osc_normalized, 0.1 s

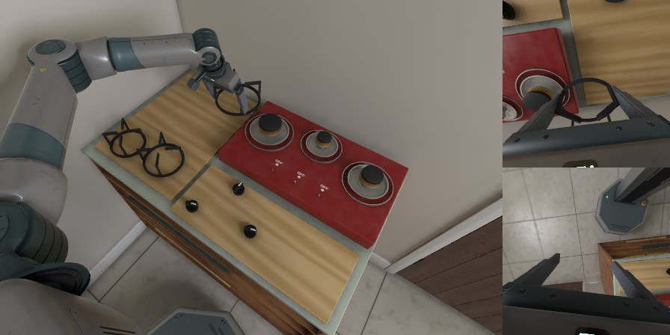R 361 -355 297, -1 0 -100, 0 100 0, 128. L 660 541 164, 29 9 -95, -28 96 1, 121. Base. Camera 256 -64 827, 36 43 -83, 77 -64 0

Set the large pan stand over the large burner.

[0.000, -0.002, -0.001, 0.000, 0.000, 0.000, -1.00, 0.026, -0.141, 0.045, 0.000, 0.000, 0.000, -0.69, 0.000, 0.000, 0.000]
